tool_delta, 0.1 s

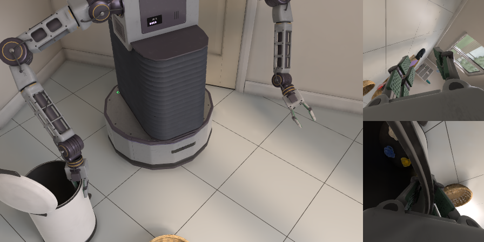R -410 1250 886, 6 98 -21, 99 -4 9, 9. L 579 1153 1212, 39 38 -84, 83 -54 14, 57. Camera 1533, 0 69 72, 100 0 0

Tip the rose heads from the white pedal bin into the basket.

R489512463487500504491 L500500500500500500500
